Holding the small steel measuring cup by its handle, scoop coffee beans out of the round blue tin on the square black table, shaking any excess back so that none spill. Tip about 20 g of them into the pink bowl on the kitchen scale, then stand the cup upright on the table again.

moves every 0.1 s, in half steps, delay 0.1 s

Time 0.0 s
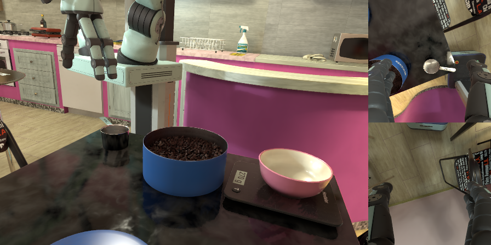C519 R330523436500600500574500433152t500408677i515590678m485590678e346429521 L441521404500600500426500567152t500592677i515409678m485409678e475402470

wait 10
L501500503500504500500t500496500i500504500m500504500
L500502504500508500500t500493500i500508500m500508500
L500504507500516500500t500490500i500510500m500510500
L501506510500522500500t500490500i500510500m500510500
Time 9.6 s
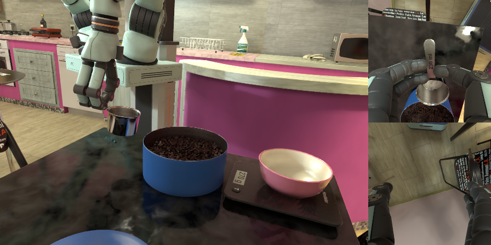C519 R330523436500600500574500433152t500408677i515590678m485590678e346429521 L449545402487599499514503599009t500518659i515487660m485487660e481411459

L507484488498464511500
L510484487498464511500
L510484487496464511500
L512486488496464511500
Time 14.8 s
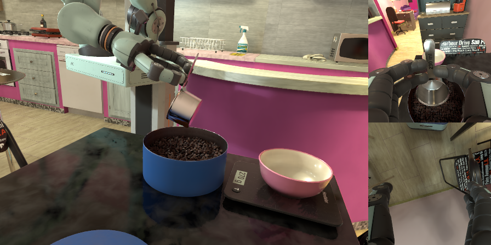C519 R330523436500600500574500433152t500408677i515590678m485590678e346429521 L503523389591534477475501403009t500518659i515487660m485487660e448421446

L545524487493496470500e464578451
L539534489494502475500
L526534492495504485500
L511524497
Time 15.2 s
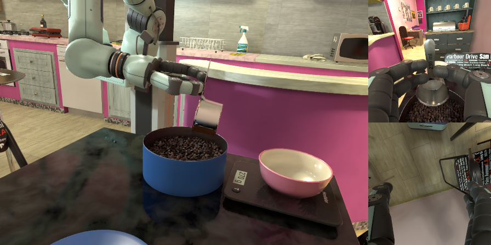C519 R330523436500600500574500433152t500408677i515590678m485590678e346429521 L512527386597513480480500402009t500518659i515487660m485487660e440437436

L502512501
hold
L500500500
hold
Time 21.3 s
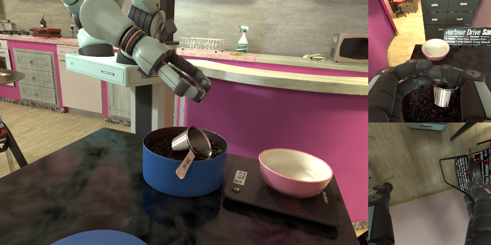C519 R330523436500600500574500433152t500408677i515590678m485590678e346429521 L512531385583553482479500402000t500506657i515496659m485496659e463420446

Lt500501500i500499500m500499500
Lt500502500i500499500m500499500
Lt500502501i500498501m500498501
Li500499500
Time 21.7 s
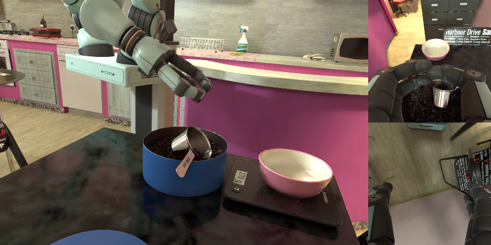C519 R330523436500600500574500433152t500408677i515590678m485590678e346429521 L512531385583553482479500402000t500507657i515495659m485495659e463420446

hold
Lm500500501
Lt500499500i500501500m500501500
hold
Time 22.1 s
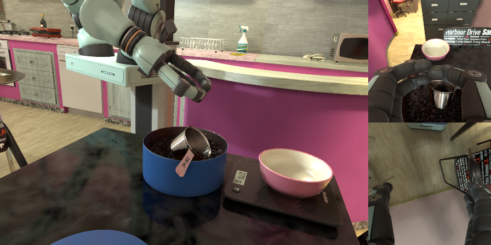C519 R330523436500600500574500433152t500408677i515590678m485590678e346429521 L512531385583553482479500402000t500508658i515494660m485494660e463420446

hold
hold
hold
hold
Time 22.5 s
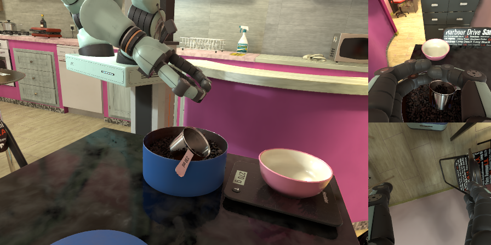C519 R330523436500600500574500433152t500408677i515590678m485590678e346429521 L512531385583553482479500402000t500508658i515494660m485494660e463420446

hold
hold
hold
hold
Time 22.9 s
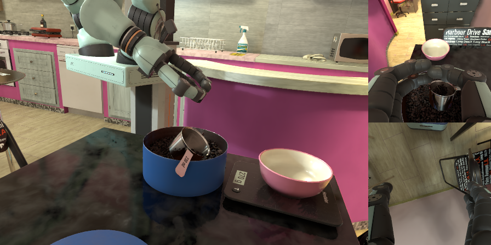C519 R330523436500600500574500433152t500408677i515590678m485590678e346429521 L512531385583553482479500402000t500508658i515494660m485494660e463420446

hold
hold
hold
hold
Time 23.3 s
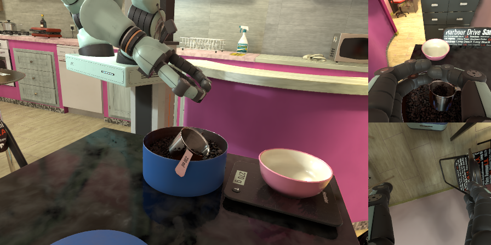C519 R330523436500600500574500433152t500408677i515590678m485590678e346429521 L512531385583553482479500402000t500508658i515494660m485494660e463420446

hold
hold
hold
hold
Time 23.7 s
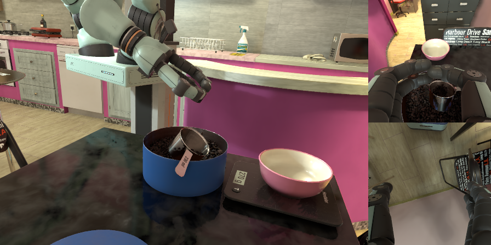C519 R330523436500600500574500433152t500408677i515590678m485590678e346429521 L512531385583553482479500402000t500508658i515494660m485494660e463420446

hold
hold
hold
hold
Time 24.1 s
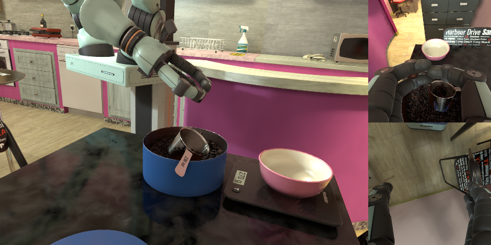C519 R330523436500600500574500433152t500408677i515590678m485590678e346429521 L512531385583553482479500402000t500508658i515494660m485494660e463420446

hold
hold
hold
hold
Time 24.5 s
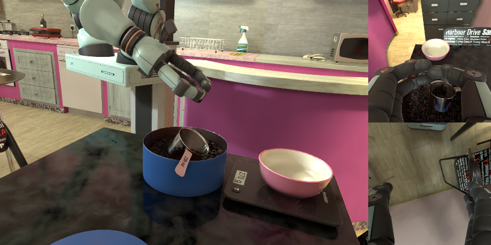C519 R330523436500600500574500433152t500408677i515590678m485590678e346429521 L512531385583553482479500402000t500508658i515494660m485494660e463420446

hold
hold
hold
hold
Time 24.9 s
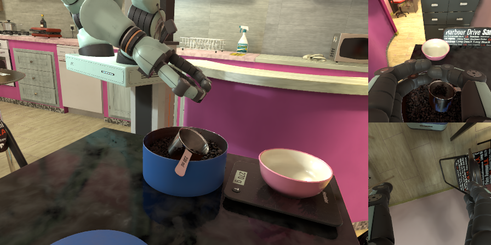C519 R330523436500600500574500433152t500408677i515590678m485590678e346429521 L512531385583553482479500402000t500508658i515494660m485494660e463420446

hold
hold
hold
hold
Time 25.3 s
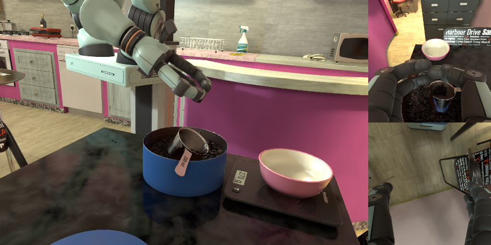C519 R330523436500600500574500433152t500408677i515590678m485590678e346429521 L512531385583553482479500402000t500508658i515494660m485494660e463420446

hold
hold
hold
hold
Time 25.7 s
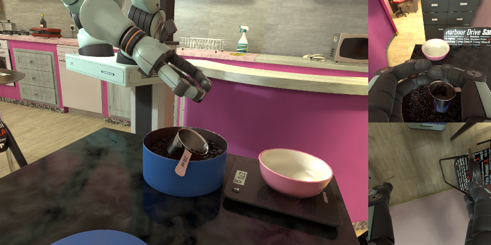C519 R330523436500600500574500433152t500408677i515590678m485590678e346429521 L512531385583553482479500402000t500508658i515494660m485494660e463420446

hold
hold
hold
hold
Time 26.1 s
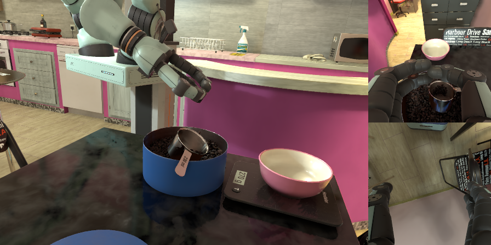C519 R330523436500600500574500433152t500408677i515590678m485590678e346429521 L512531385583553482479500402000t500508658i515494660m485494660e463420446

hold
hold
hold
hold
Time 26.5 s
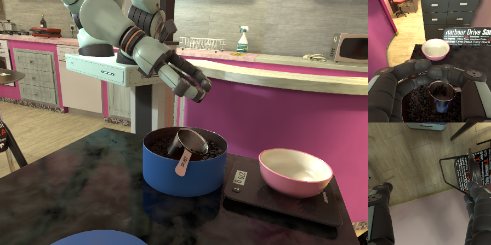C519 R330523436500600500574500433152t500408677i515590678m485590678e346429521 L512531385583553482479500402000t500508658i515494660m485494660e463420446

hold
hold
hold
hold
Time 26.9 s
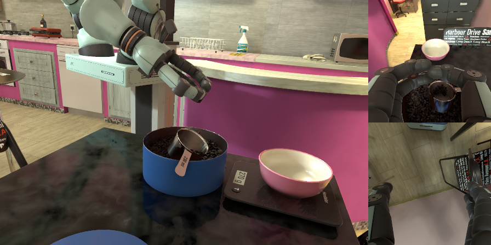C519 R330523436500600500574500433152t500408677i515590678m485590678e346429521 L512531385583553482479500402000t500508658i515494660m485494660e463420446

hold
hold
hold
hold
